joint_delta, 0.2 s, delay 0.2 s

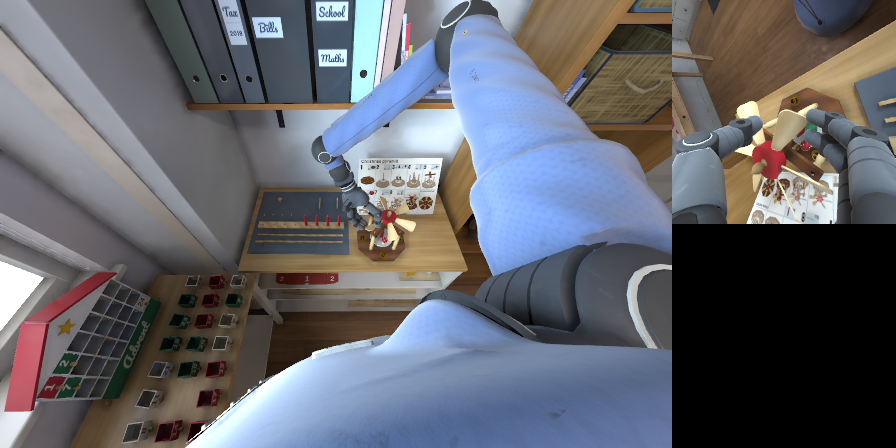R joints 100 32 -139 103 -76 16 116, 581 -378 228, -45 -33 -83, 67 49 -56, 56, tips 0 -40 177, 15 38 178, -15 39 178. Torso joints 922. Base. Head -23 53. Camera 126 -36 969, 55 -23 -80, -39 -92 0

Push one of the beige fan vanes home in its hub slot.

R502487519514490510525501t500500500i500500500m500500500 B500500500 E501500
